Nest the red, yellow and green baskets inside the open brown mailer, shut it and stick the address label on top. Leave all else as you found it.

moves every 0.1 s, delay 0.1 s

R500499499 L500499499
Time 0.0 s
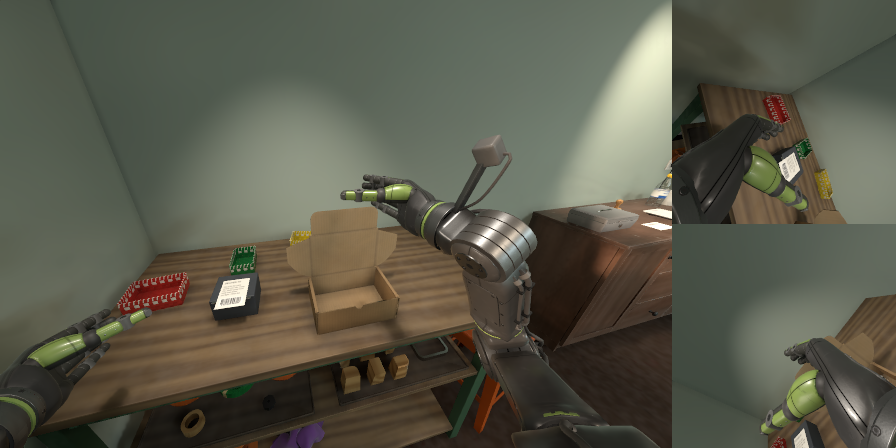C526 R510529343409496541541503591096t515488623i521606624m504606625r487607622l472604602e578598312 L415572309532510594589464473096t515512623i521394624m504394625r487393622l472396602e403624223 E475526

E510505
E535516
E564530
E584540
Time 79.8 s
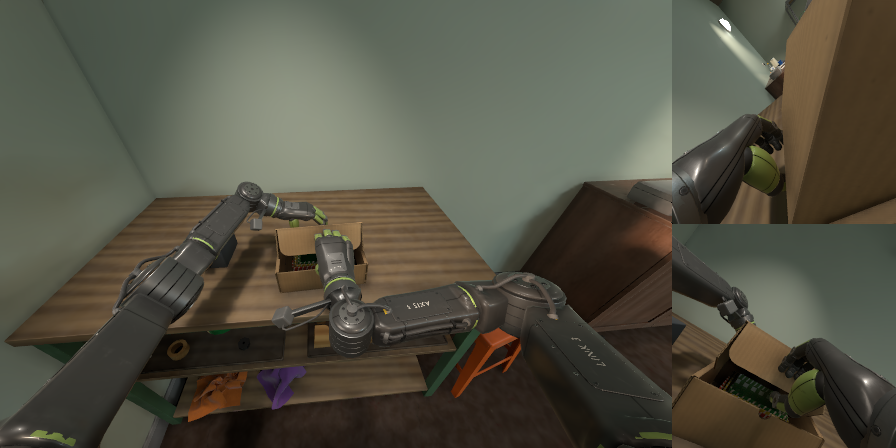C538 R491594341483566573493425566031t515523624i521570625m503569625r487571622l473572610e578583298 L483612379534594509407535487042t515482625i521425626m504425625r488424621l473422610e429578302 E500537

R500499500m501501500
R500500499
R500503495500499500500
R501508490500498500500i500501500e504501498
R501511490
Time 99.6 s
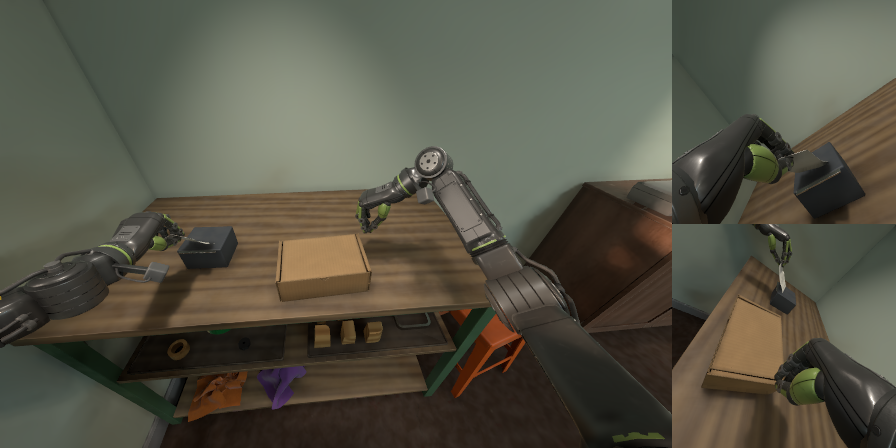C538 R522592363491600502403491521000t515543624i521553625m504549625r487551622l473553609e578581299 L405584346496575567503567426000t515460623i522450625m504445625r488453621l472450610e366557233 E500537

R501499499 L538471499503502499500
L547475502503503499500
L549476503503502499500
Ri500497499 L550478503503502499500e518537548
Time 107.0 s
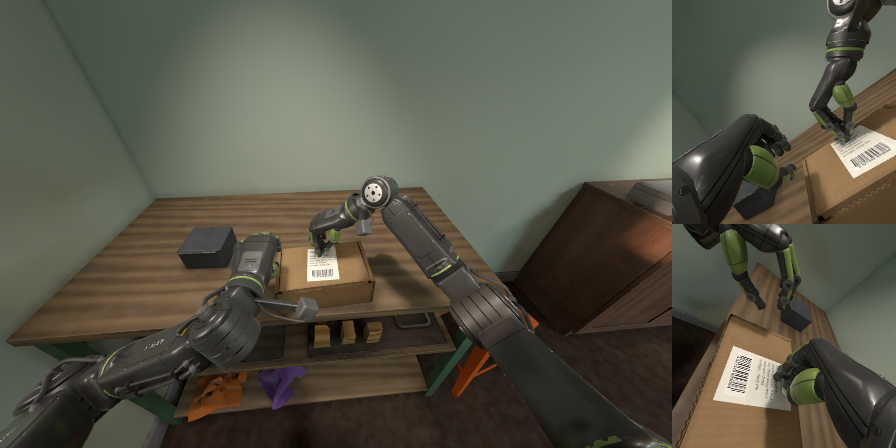C538 R491602351490599503403489519000t514548621i523553626m503549625r487551622l473553609e565590298 L463589333497576565503565424020t515471624i521436625m504436625r488434622l473432609e400604272 E500537

R501506499 L452492514488503500500e457464476
R501504499 L456493513489502500500e464466476
R501497499i500501500 L474495507493501499500
R501491502t499496501 L493498502
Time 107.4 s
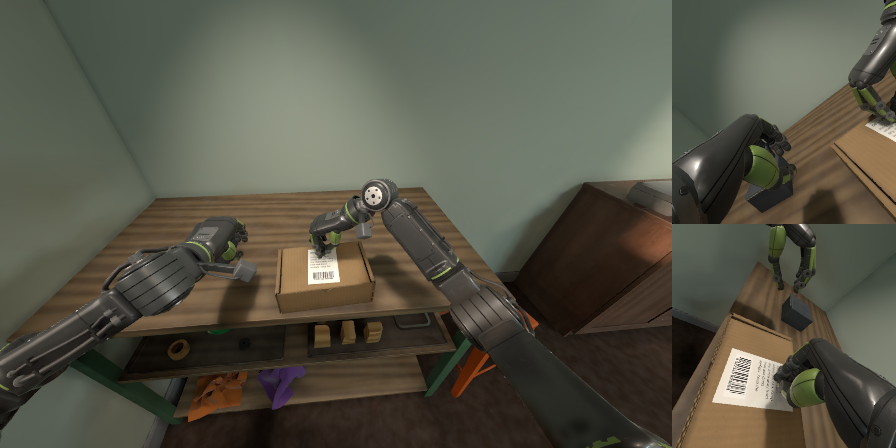C538 R491603351489599503403489519000t514546620i522552626m503548624r487551622l473553609e565592298 L444587339499586551501551414020t515471624i521436625m504436625r488434622l473432609e382589263 E500537

R499489516 L501500499
R497492528t499497501
R496500524
R498506512i500499500
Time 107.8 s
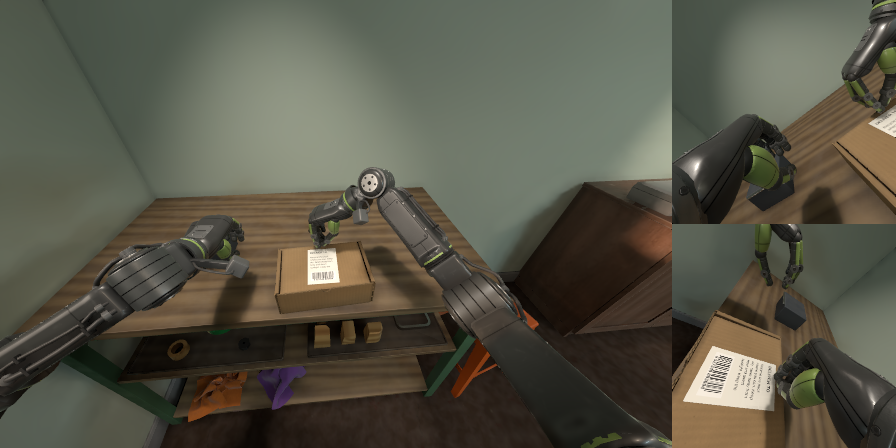C538 R490600359490599502402489519000t514544621i522554626m503550625r487551622l473553609e561586300 L443587339500587550501550413020t515471624i521436625m504436625r488434622l473432609e380587261 E500537

R501509504
R501508500
R501505499
R502504499i500499500
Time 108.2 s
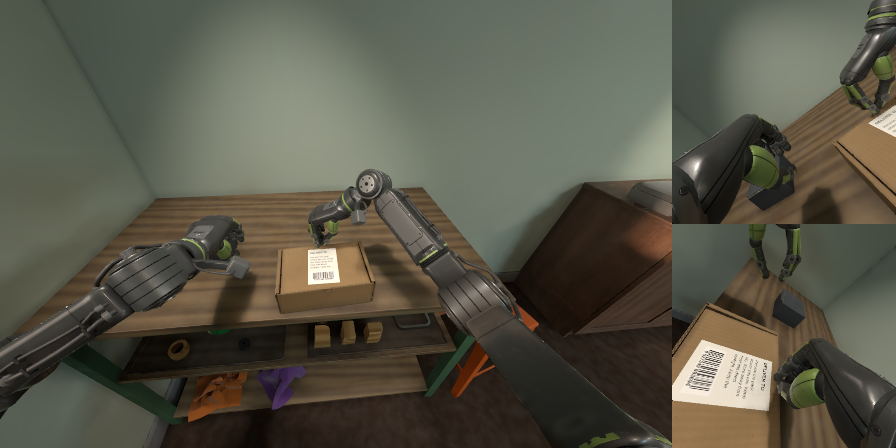C538 R490603361489599503403489519000t514544621i522553626m503550626r487551622l473553609e559585301 L443587339500587550501550413020t515471624i521436625m504436625r488434622l473432609e380587261 E500537

R502498499t499500501m500499500
R502491496
R503486482
R506486467m501499499
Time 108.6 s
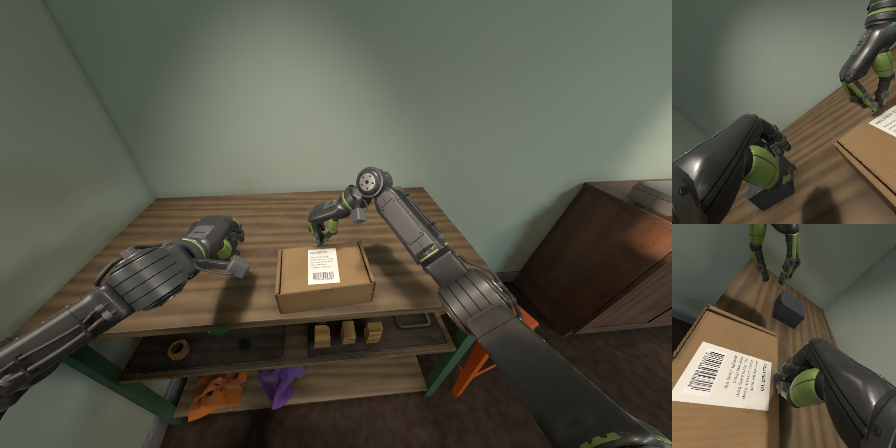C538 R490601359490599502402489519000t514544622i522553626m503550626r487551622l473553609e559585301 L443587339500587550501550413020t515471624i521436625m504436625r488434622l473432609e380587261 E500537

R508495458i499498499
R508504459
R505509472
R502510486
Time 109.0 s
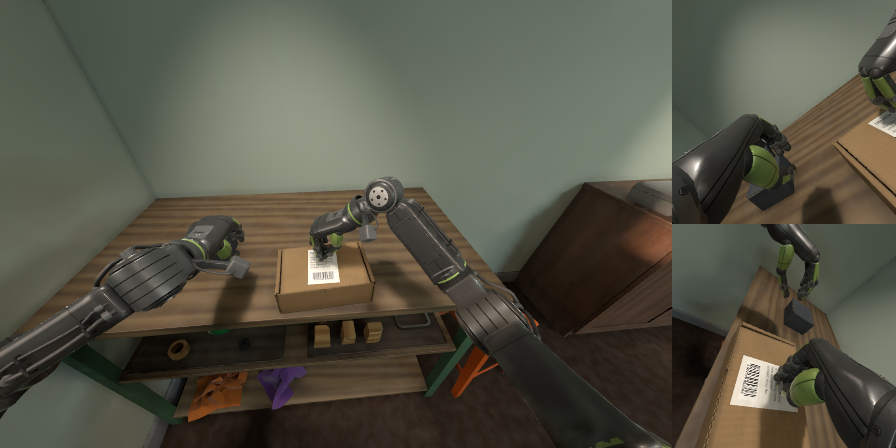C538 R493601343490599503403489520000t514544622i522552626m504550626r487551622l473553609e569594295 L443587339500586550501550414020t515471624i521436625m504436625r488434622l473432609e380587261 E500537

R501510495
R501509498
R501505499
hold
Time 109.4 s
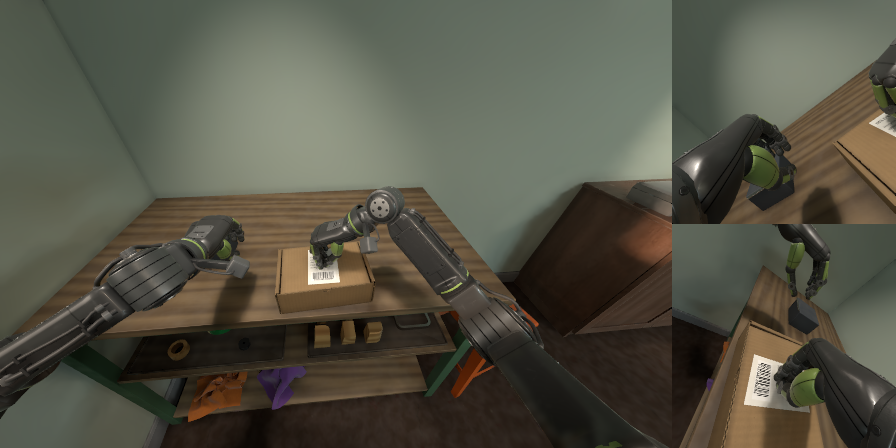C538 R493604341489599503403489519000t514544622i522552626m504549625r487551622l473553609e570596294 L443587339500587550501550413020t515471624i521436625m504436625r488434622l473432609e380587261 E500537

R502504499
hold
hold
Ri499498499
L502498499
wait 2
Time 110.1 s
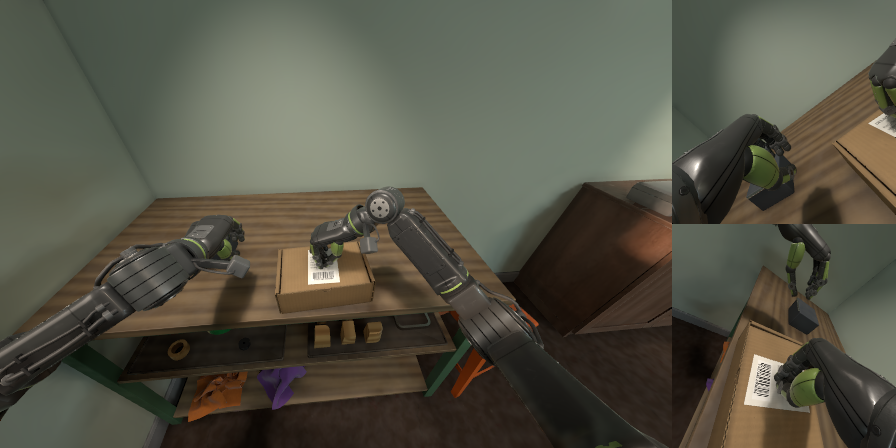C538 R493604341489599503403489519000t514544622i521553626m504549625r487551622l473553609e570596294 L443587339500587550501550413020t515471624i521436625m504436625r488434622l473432609e380587261 E500537

Rm499500501
hold
Rt499500499
R503495500t499498500i500499500m500503501r500502500l499502500
R504479500t499490501i500507501m500508501r500508500l499507501
R509468501500503501500t500481502i500514501m499515501r500516501l499516500
R517471502501507502500t500480501i500517500m500515500r500513500l500514500
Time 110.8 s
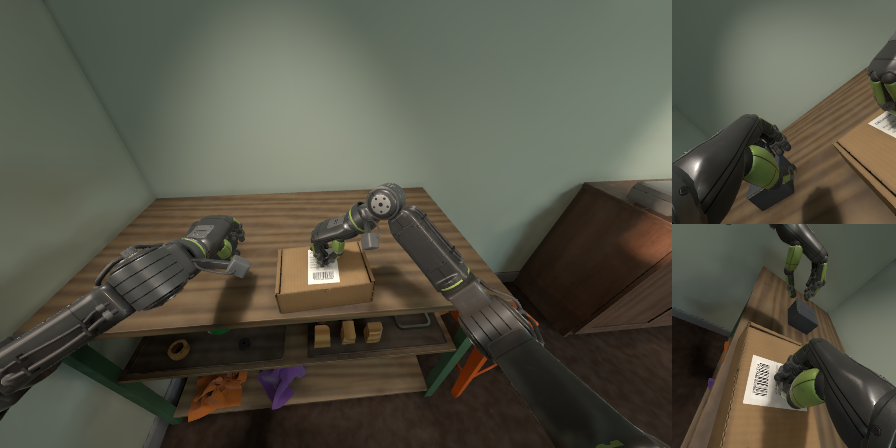C538 R493600341490599502402490520000t513541622i521553626m503552626r487553622l472555609e569594295 L443587339500587550501550413020t515471624i521436625m504436625r488434622l473432609e380587261 E500537

R526480503502511503500t501487500m501512499l500509500
R531487504503513504500t501494500i500506499m501508499r500506499l501506500
R534491504503515505500r500505500
R535492505503515505500t501500501
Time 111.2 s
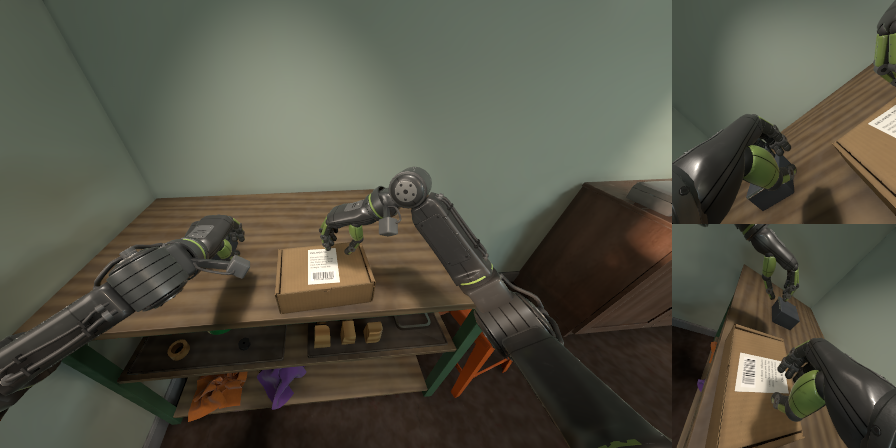C538 R503591343486599507407484533031t513523623i521570626m504568625r487567622l472569610e577593294 L443587339500587550501550413020t515471624i521436625m504436625r488434622l473432609e380587261 E500537

R534492505503515504500
R534492504503516504500
R534492504503516505500t501501500m500499500
R534492505503515504500
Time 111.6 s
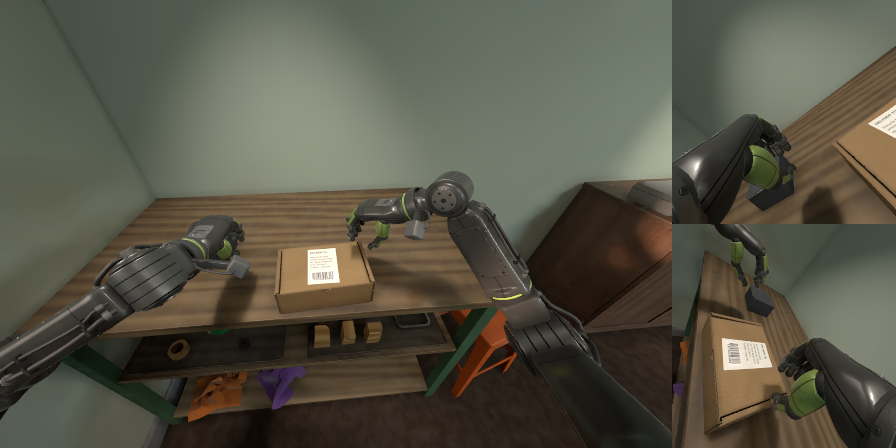C538 R517587346482597516419476553033t514523624i521570626m504571625r487570622l473572609e588596287 L443587339500587550501550413020t515471624i521436625m504436625r488434622l473432609e380587261 E500537

R534492505503515504500
R534492504503515504500
R534492504503515504500
R533492505503516505500
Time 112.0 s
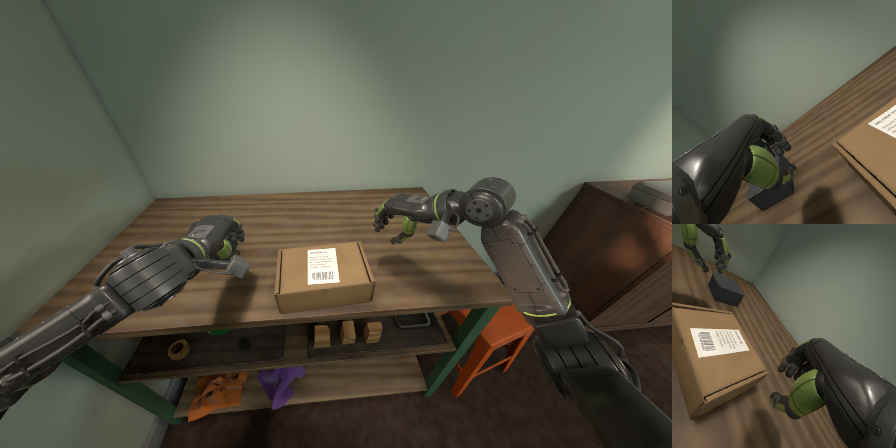C538 R532584348480595525435468569032t515523624i521570626m504570625r487570622l473572609e596597280 L443587339500587550501550413020t515471624i521436625m504436625r488434622l473432609e380587261 E500537

R525494503503512504500
R512497501
hold
hold
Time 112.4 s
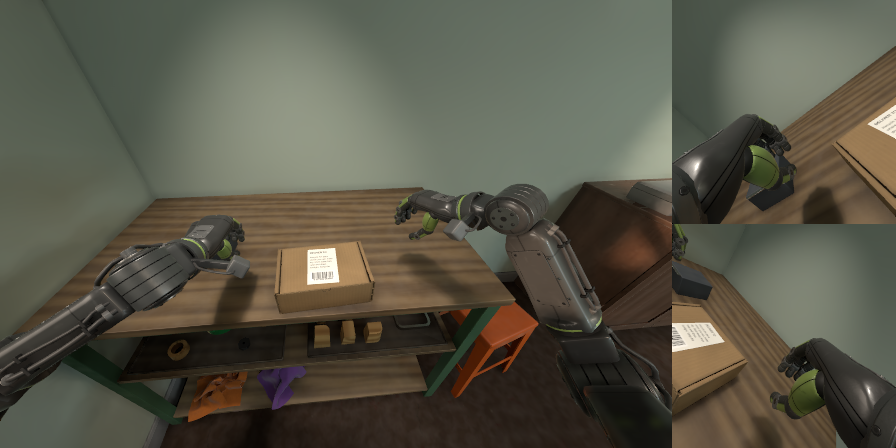C538 R542582351479592532450462577032t515523624i521570626m504570625r487570622l473572609e601599275 L443587339500587550501550413020t515471624i521436625m504436625r488434622l473432609e380587261 E500537

hold
R481506487502505501500
R462512476505510502500
R454515471507511502500
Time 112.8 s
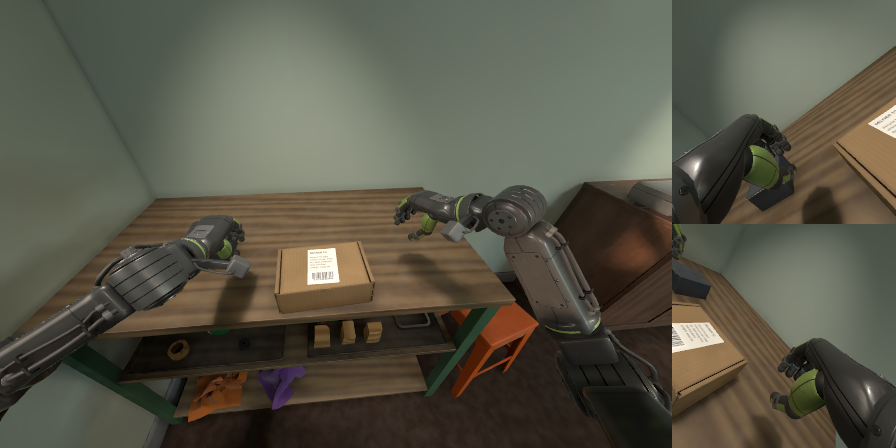C538 R539583349480592533452461578032t515523624i521570626m504570625r487570622l473572609e600600274 L443587339500587550501550413020t515471624i521436625m504436625r488434622l473432609e380587261 E500537

R454514471507511503500
R454514472507511503500
R455514473507511503500 L501499500
R456515473507511502500
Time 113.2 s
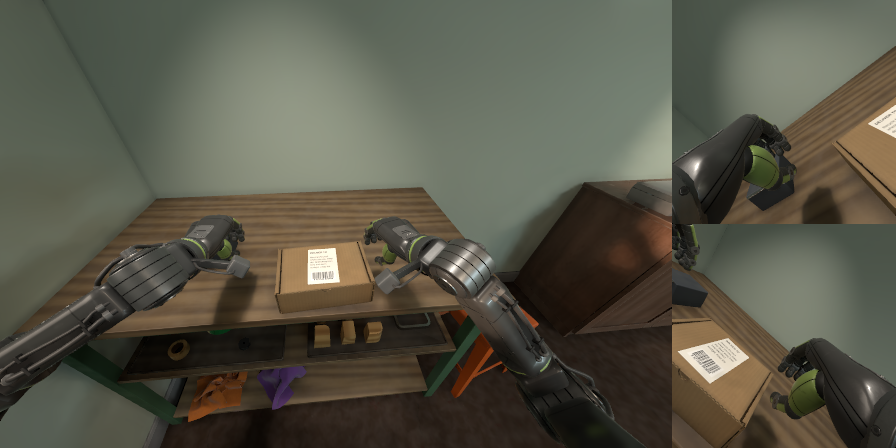C538 R517591336483586548469449581032t515523624i521570626m504570625r487570622l473572609e582616272 L443587339500587550501550413020t515471624i521436625m504436625r488434622l473432609e380587262 E500537

R456515473507511502500
R456514472507511503500
R460513474506510503500
R476507484504506501500e475508492
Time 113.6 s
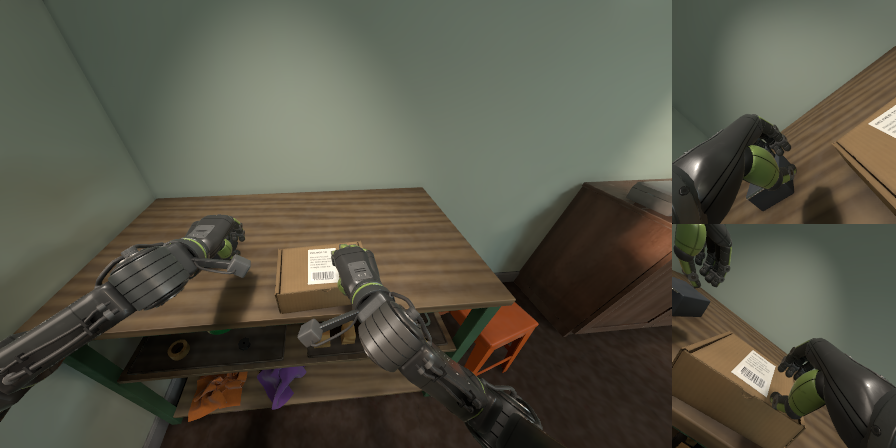C538 R497597325487580558485440579032t515523624i521570626m504570625r487570622l473572609e561625265 L443587339500587550501550413020t515471624i521436625m504436625r488434622l473432609e380587262 E500537

hold
R502499500
hold
R501501500
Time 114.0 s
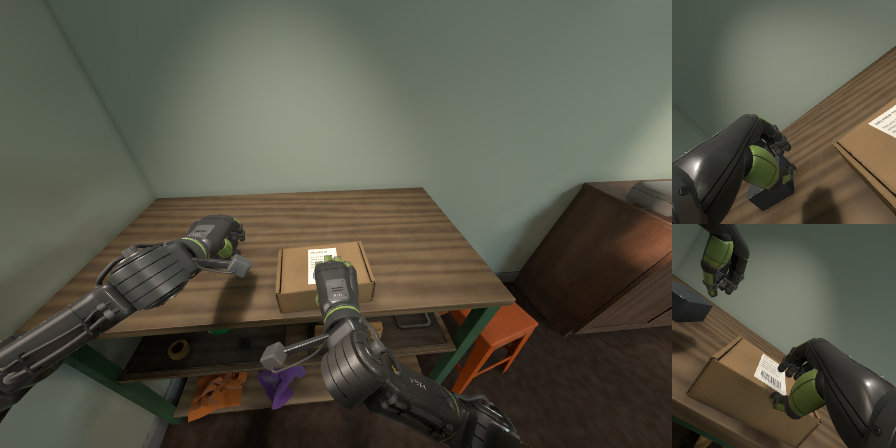C538 R493599322489579561488438578032t515523624i521570626m504570625r487570622l473572609e560626265 L444587339500587550501550413020t515471624i521436625m504436625r488434622l473432609e380587262 E500537

R500510502
R500519506
R500518509
R500511511
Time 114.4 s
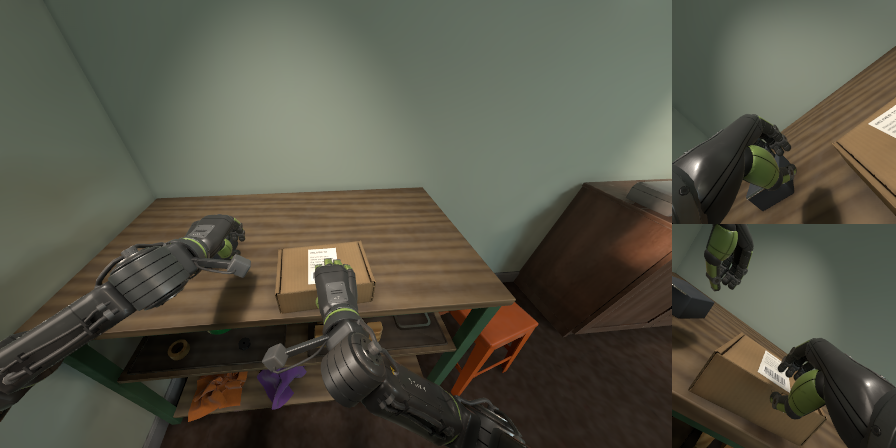C538 R493603324489579561488438578032t515523624i521570626m504570625r487570622l473572609e562627263 L444587339500587550501550413020t515471624i521436625m504436625r488434622l473432609e381587262 E500537

R499504513
R499500514
R499499515
R498499515
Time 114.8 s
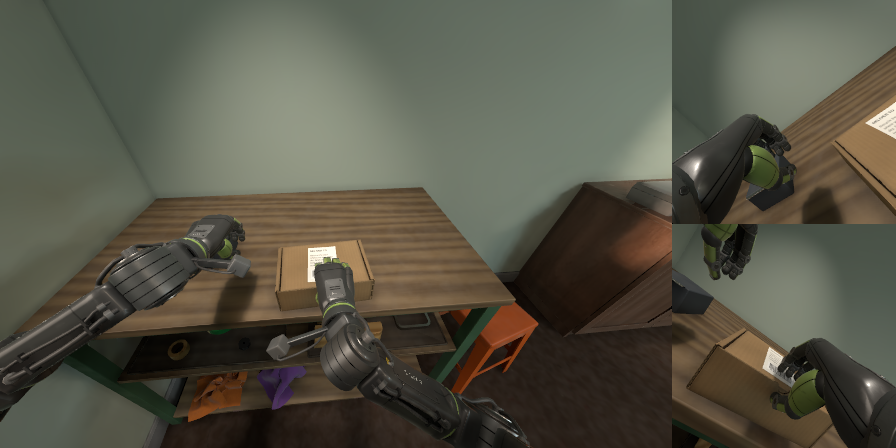C538 R492606330489579561488438578032t515523624i521570626m504570625r487570622l473572609e563626264 L444587339500587550501550413020t515471624i521436625m504436625r488434622l473432609e380587262 E500537

R499499515t500501501e499495510
R499500514t500502501e500495509
R500503508
R501505501
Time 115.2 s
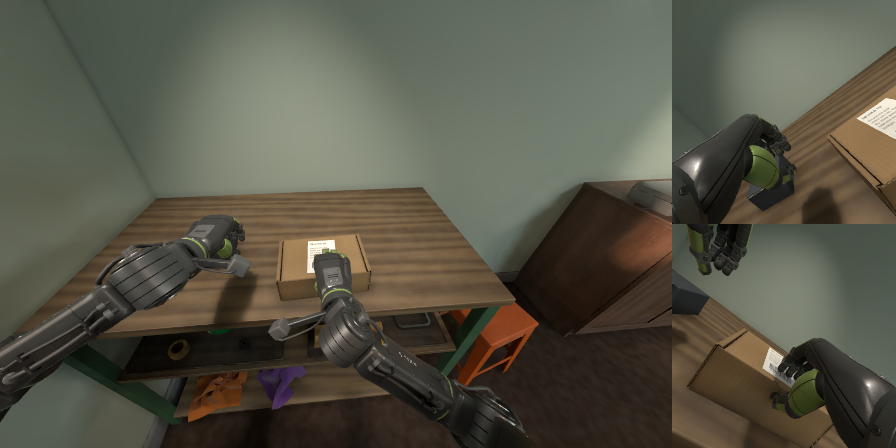C538 R491606337489579561488439578032t515523625i521570626m504570625r487570622l473572609e562624267 L444587339500587550501550413020t515471624i521436625m504436625r488434622l473432609e380587262 E500537

R501505498
R501505498
Rt500500499
Rt500499499m501498500
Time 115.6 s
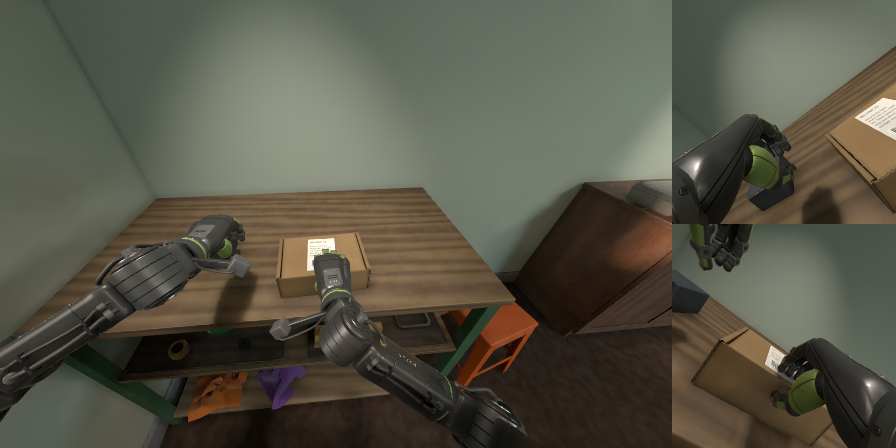C538 R491608337489578561488438577031t515525625i521570626m504571625r487570622l473572609e563625266 L444587339500587550501550413020t515471624i521436625m504436625r488434622l473432609e380587262 E500537

hold
Rt500499500m501497500
R501501499
R502488495
R505474491m500496500
